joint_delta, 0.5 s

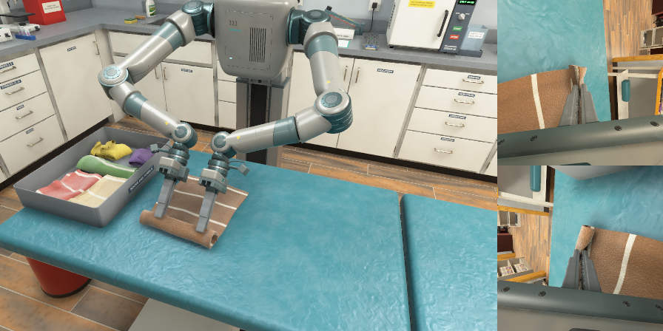R joints 67 23 -100 96 17 -71 3, 734 -67 40, 73 0 -68, -68 0 -73, 5. L joints 71 23 -104 94 19 -68 6, 745 77 39, 73 1 -68, 68 0 73, 5. Torso joints 697. Base. Camera 1352 409 724, -79 -25 -56, -32 95 3

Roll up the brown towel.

R451508472547340448576501 L453506472548340439585501 B500500500
